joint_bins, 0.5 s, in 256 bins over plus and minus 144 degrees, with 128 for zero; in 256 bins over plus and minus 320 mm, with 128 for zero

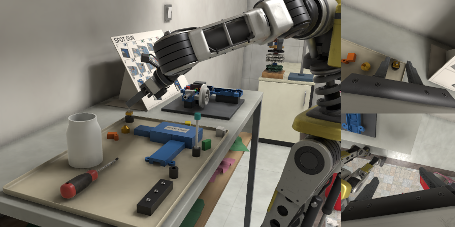R joints 108 78 -94 126 101 -99 4, 330 -309 221, 0 0 -100, 71 -71 0, 110. L joints 58 62 -83 116 16 -79 97, 496 336 78, 67 38 -64, 50 -87 0, 44. Torso joints 466. Base. Camera -328 1050 391, 64 -70 -31, -74 -68 1

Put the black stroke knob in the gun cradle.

128 128 128 128 128 128 128 255 126 127 127 127 125 129 129 102 128 128 128 128
